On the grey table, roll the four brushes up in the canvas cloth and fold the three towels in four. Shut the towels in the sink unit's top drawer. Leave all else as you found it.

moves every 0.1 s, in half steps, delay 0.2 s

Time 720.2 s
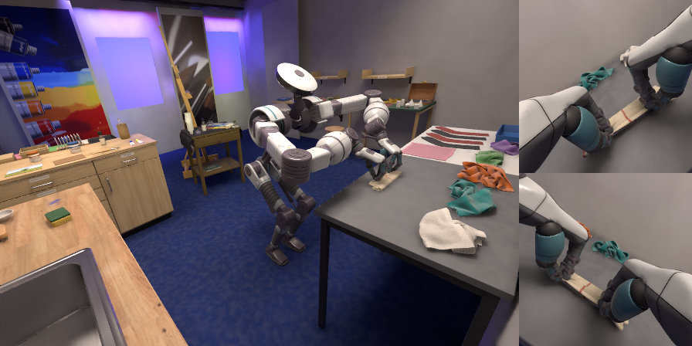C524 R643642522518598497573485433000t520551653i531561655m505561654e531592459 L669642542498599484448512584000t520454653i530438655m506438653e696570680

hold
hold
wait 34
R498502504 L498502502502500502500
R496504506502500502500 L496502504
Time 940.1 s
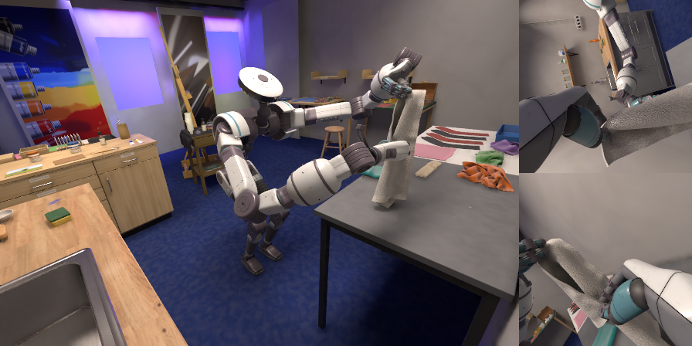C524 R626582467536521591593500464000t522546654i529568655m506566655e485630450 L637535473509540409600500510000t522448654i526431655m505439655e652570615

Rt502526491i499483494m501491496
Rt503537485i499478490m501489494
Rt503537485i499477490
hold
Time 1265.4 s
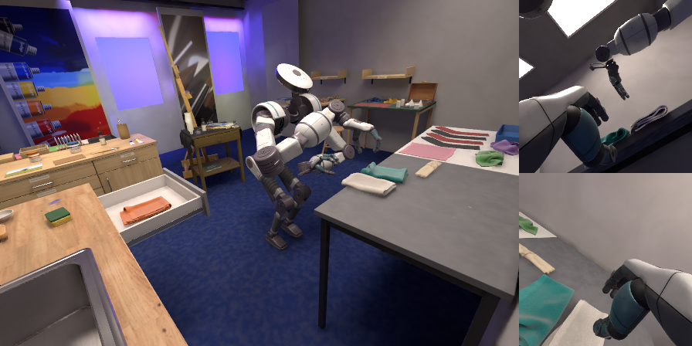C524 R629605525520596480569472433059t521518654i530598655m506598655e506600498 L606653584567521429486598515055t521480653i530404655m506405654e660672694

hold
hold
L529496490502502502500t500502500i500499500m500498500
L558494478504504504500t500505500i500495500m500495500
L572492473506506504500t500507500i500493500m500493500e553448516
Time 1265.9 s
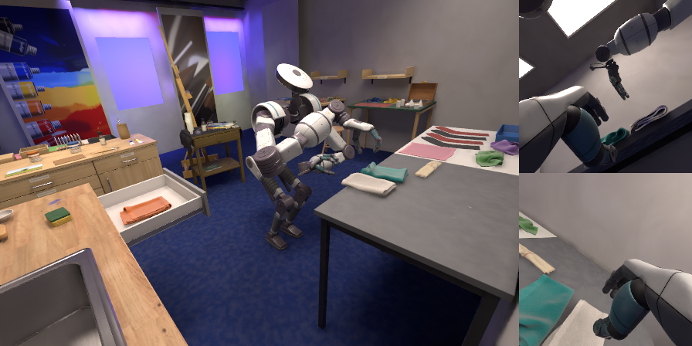C524 R629605525520596481569472433059t521518654i530598655m506598655e506600498 L606653584567521429486598515055t521480653i530404655m506404654e660672694

L570494475506506504500t500506500e553446516
L570492475506506504500e549446518
L570494475508506507500e545450521
L570492475508506507500e543448521
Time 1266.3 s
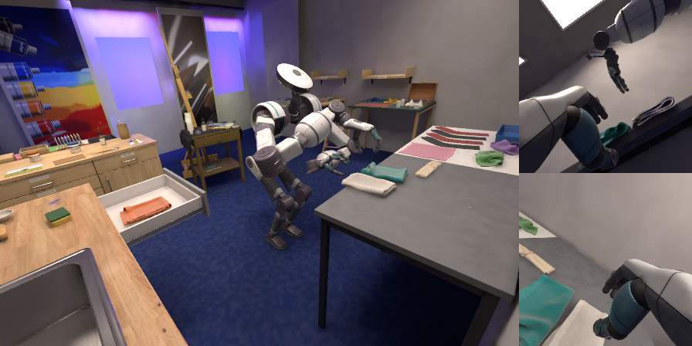C524 R629605525520596481569472433059t521518654i530598655m506598655e506600498 L621652578564526427483597520068t521486653i530398655m506398654e669663697

L570492475506506504500e539448521
L570490475506506504500e536446523
L564494477506506504500e531452520
L541494485e519470511
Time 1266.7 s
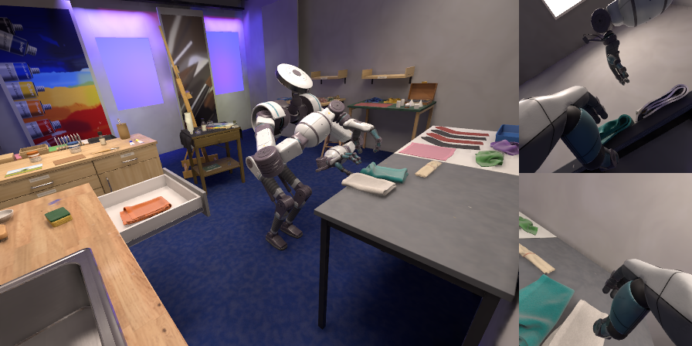C524 R629605525520596480569472433059t521518654i530598655m506598655e506600498 L635651573559532426481595525069t521487653i530397655m506397654e678652701

hold
L500500500500500502500
hold
hold
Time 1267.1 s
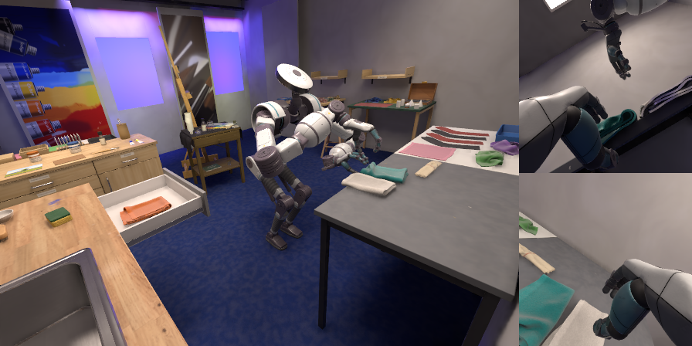C524 R629605525520596481569472433059t521518654i530598655m506598655e506601498 L642650570557534425479594527069t521487653i530397655m506397654e682646704

L515498481
L531498464
L535494460e510488479
L526492470e511486483
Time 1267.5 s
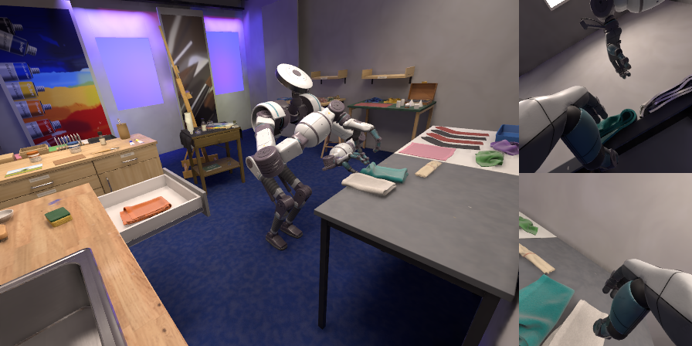C524 R629605525520596480569472433059t521518654i530598655m506598655e506601498 L644650568557534425479594527069t521487653i530397655m506397654e683646704

L515480481
L507474492
L502468498
L500472500
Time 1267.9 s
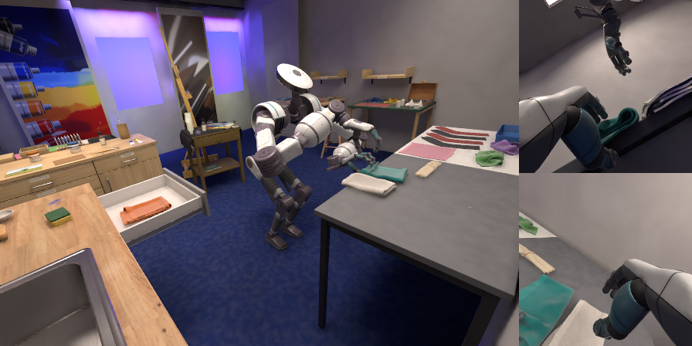C524 R629605525520596480569472433059t521518654i530598655m506598655e506601498 L649646562557534425479594527069t521487653i530397655m506397654e685643700

L500474500
L500478500e506488496
L502480498e508488495
L504482496
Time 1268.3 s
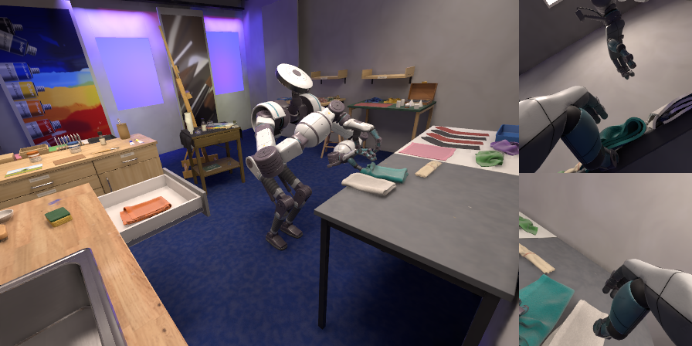C524 R629605525520596481569472433059t521518654i530598655m506598655e506600498 L649641562557535425479594527070t521487653i530397655m506397654e686641700

L504486494
L507488492
L509490489t501496500
L513492485t501493501
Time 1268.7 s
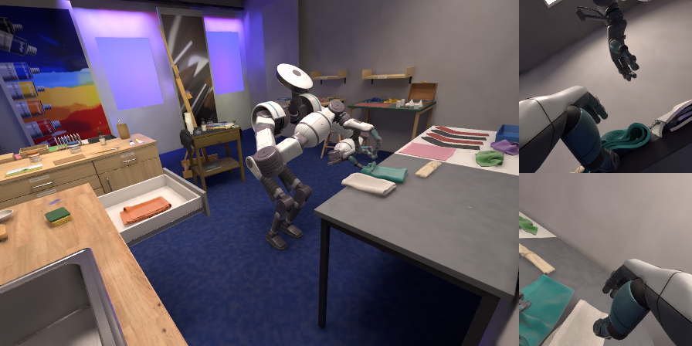C524 R629605525520596480569472433059t521518654i530598655m506598655e506601498 L650638561557535426478594528075t521493653i530397655m506397654e687640699

L515496483t501490501
L517500481t501486501
Lt502483501
Lt503480501
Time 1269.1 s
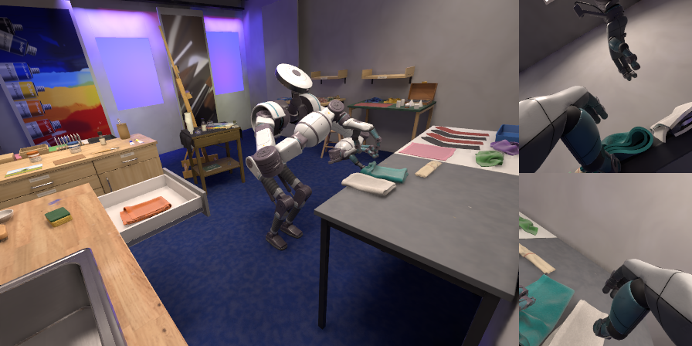C524 R629604525520596480569472433059t521518654i530598655m506598655e506601498 L650637560556537426477593529081t520498653i530397655m506397654e687639698

Lt503478500
Lt503477500
Lt503475500
Lt504474499
Lt504472499
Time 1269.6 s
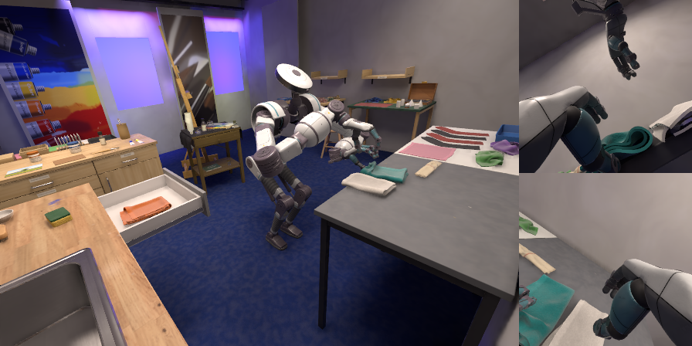C524 R629604525520596480569472433059t521518654i530598655m506598655e506601498 L651637560556539427476592530079t520497653i530397655m506397654e687639698

Lt504470499
Lt505469498
Lt505468498
Lt505467498
L511502491t505466497
L502508500t505464497e498502504
L496510506t505465496
L493510510t505469496
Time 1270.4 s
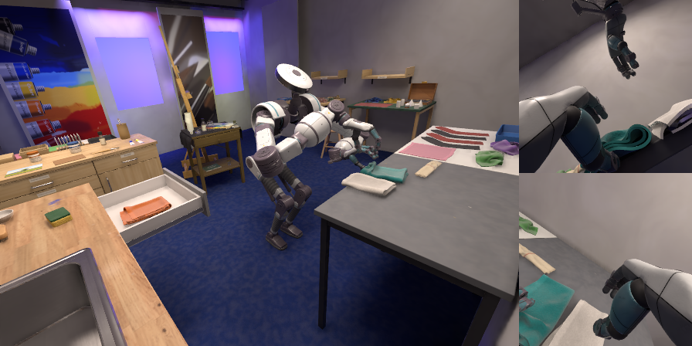C524 R629604525520596480569472433059t521518654i530598655m506598655e506601498 L650638561556539427476592531074t521491653i530397655m506397654e687640698

L491514509t499506501
L493506508t497523503
Lt496524503
Lt498514501
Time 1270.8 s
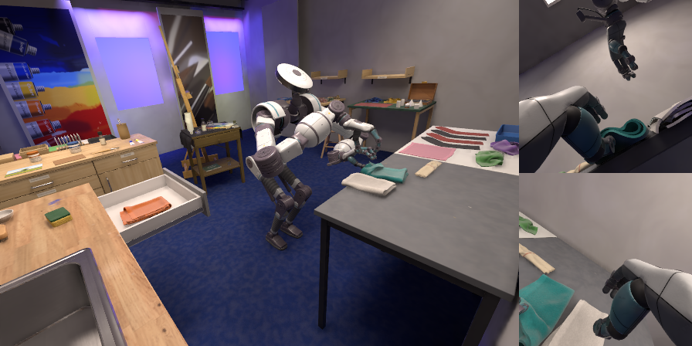C524 R629605524520596481569472433059t521518654i530598655m506598655e506600498 L649640562557535426479594528050t524468652i530397655m506397654e686641700

Lt499506500
hold
hold
hold
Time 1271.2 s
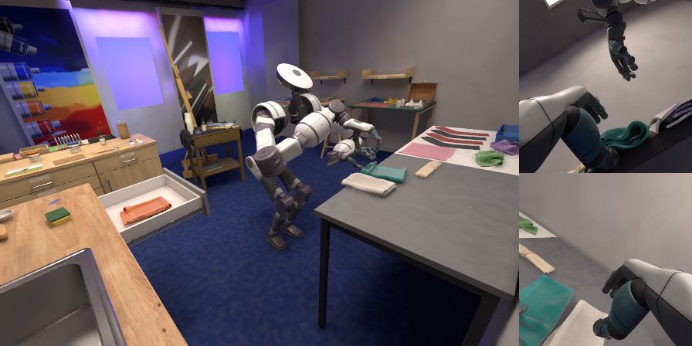C524 R629605525520596481569472433059t521518654i530598655m506598655e506600498 L649640563557534425479594527069t521487653i530397655m506397654e686641700

L500494500
L500488500
L500484498
L502486496
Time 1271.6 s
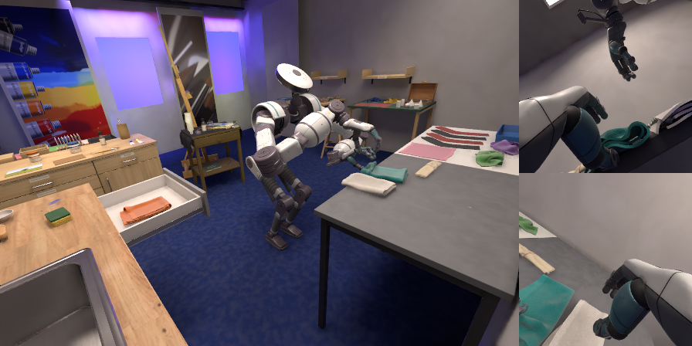C524 R629605525520596481569472433059t521518654i530598655m506598655e506600498 L649639563557534425479594527069t521487653i530397655m506397654e686641700

L504488494
L509490493
L509492491e507490492
L511496489
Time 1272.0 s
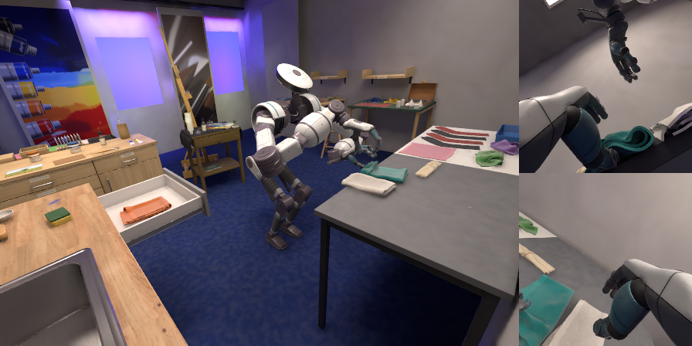C524 R629605525520596480569472433059t521518654i530598655m506598655e506600498 L650636561557534425479594527069t521487653i530397655m506397654e686640699

L511500487
L511500487
L509500489
L507502492
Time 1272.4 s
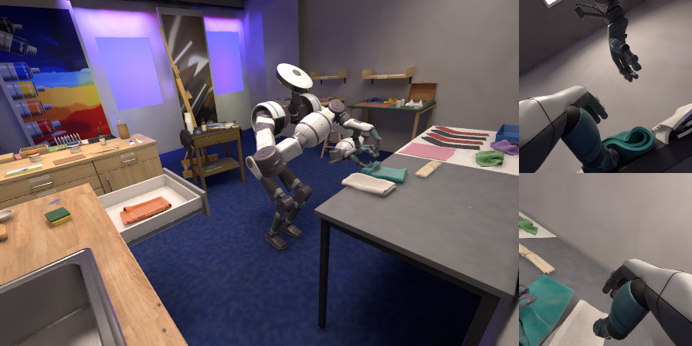C524 R629605525520596480569472433059t521518654i530598655m506598655e506600498 L652636559557534425479594527069t521487653i530397655m506397654e687639698

L504502496
hold
hold
hold
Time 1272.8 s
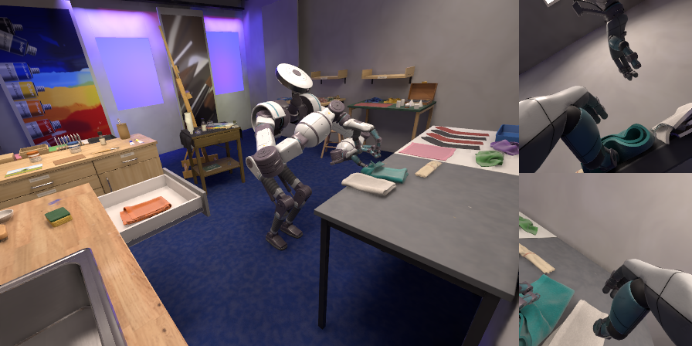C524 R629605525520596481569472433059t521518654i530598655m506598655e506600498 L653636558557534426479594527069t521487653i530397655m506397654e687639697

hold
L493498508t500502500i500498500m500498500
L487498515t500505500i500495500m500495500
L482500521502500500500t500508500i500492500m500492500e500500506
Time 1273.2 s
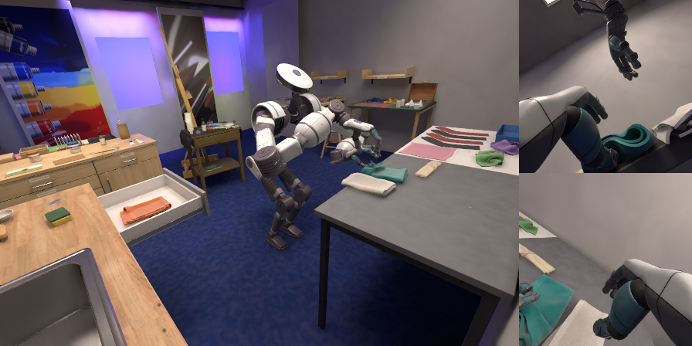C524 R629605525520596481569472433059t521518654i530598655m506598655e506600498 L652636558557534425479594527070t521487653i530397655m506397654e687639698

L482502523504500502500t500510500i500490500m500490500e502498506
L482504521508500505500t500508500i500492500m500492500
L485506519509500509500
L489512517513500511500
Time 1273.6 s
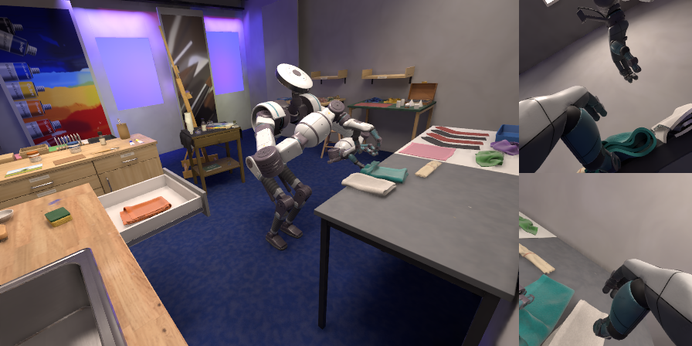C524 R629605525520596481569472433059t521518654i530598655m506598655e506601498 L649637563557537426477593530092t521498653i530386655m506386654e687639699

L495520516517500513500
L501526510519500515500
L510528505521500516500e508484507
L516526499519500513500e510480503
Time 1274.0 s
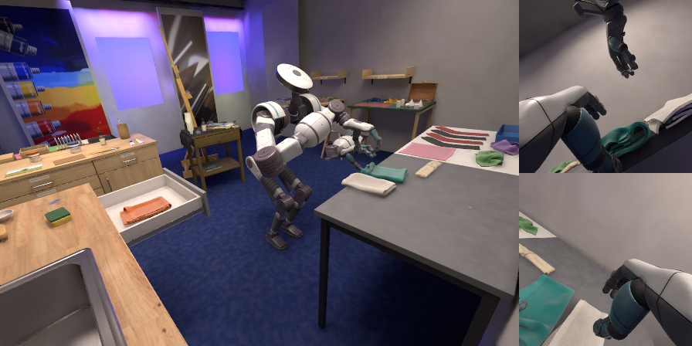C524 R629605525520596481569472433059t521518654i530598655m506598655e506601498 L647641566552550431469586540095t521500653i530384655m506384654e687638701

L521522493515500511500e510480501
L521514491510500507500
L517506493
L508504497
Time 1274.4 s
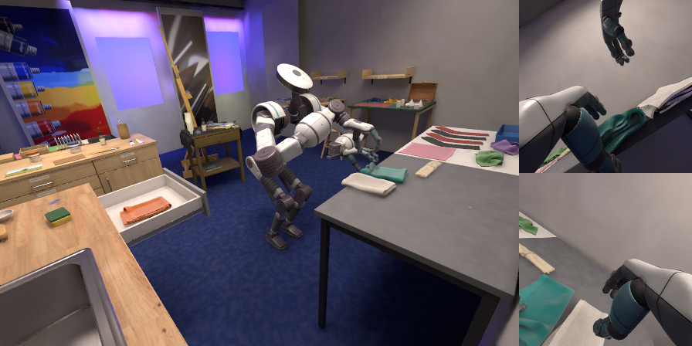C524 R629605525520596480569472433059t521518654i530598655m506598655e506601498 L650646566548561437463579548095t521500653i530384655m506384654e689636702

L504502498
hold
hold
hold
L490500495500486500500
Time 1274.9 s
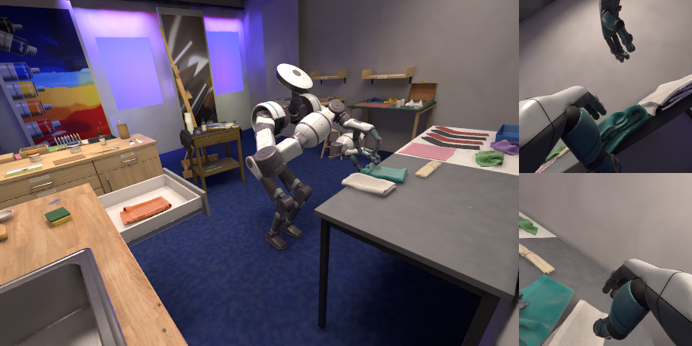C524 R629605525520596481569472433059t521518654i530598655m506598655e506601498 L652646565548562438463579549095t521500653i530384655m506384654e689634702

L480502493500472500500
L473506490500466500500e465568403
L475506490500466498500e459566403
L477508490500466498500e446576412
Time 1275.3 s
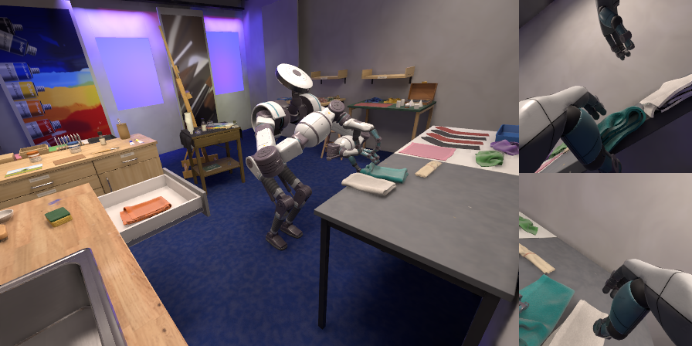C524 R629605525520596480569472433059t521518654i530598655m506598655e506600498 L650647564557562445455579543095t521500653i530384655m506384654e685643691

L480512493500466500500e433584427
L486514497500478500500e445564462
L492516503e462542499
L495516510e477528518
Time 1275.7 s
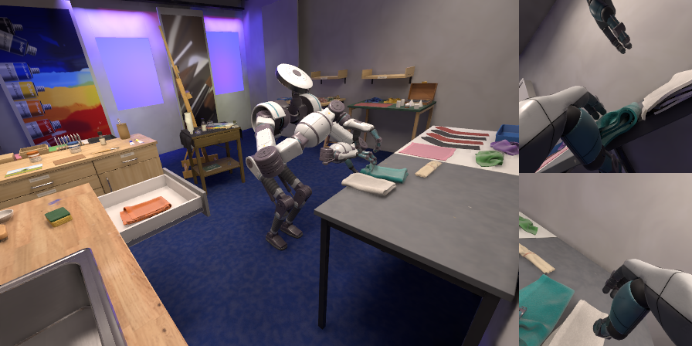C524 R629605525520596480569472433059t521518654i530598655m506598655e506600498 L646649563567562458447579533095t521500653i530384655m506384654e674658677

L499518514e480522525
L499520514e482520527
L499516512e480520525
L499514510e480518523
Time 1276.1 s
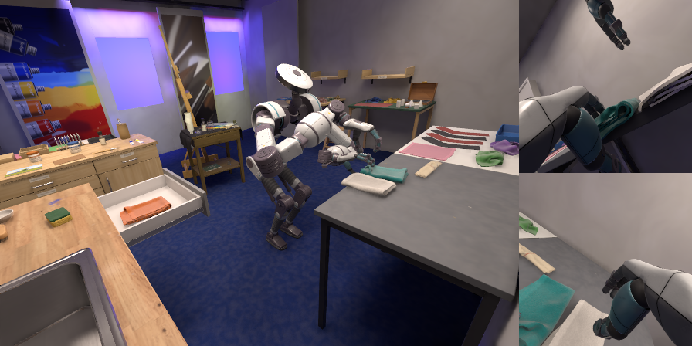C524 R629605525520596481569472433059t521518654i530598655m506598655e506601498 L646652565567562459448579532095t521500653i530384655m506384654e671662681

L499512508e480518523
L499508508e480518521
L499506510e481518519
L501502510e483516519
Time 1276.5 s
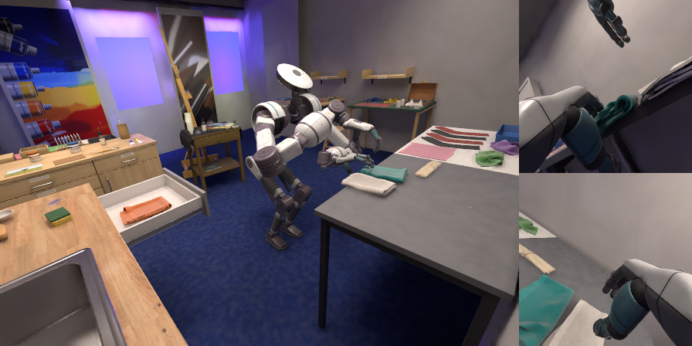C524 R629605525520596481569472433059t521518654i530598655m506598655e506600498 L645655567567561459448579532095t521500653i530384655m506384654e667666686

L501500510e483514519
Li500501500
Lm499500500
L500500500500498500500
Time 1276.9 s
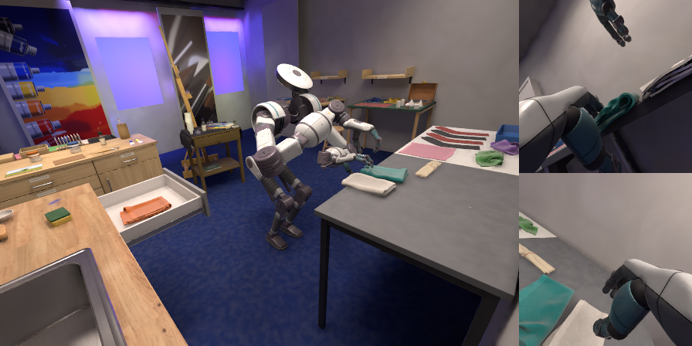C524 R629605525520596481569472433059t521518654i530598655m506598655e506601498 L646655569567562459448579532096t521500653i530384655m506384654e663669690

Lm499501500
hold
Lm500501500
hold
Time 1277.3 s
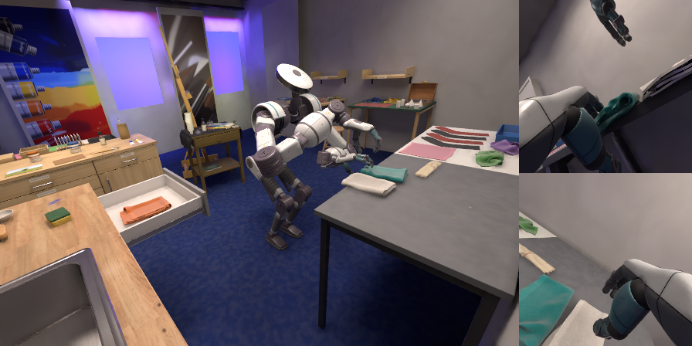C524 R629605525520596481569472433059t521518654i530598655m506598655e506601498 L646655569567562459447579532095t521500653i530384655m505384654e663670690

L502502500
L504502502
L506502504
L506502504
L508502505m501501500
L508500505
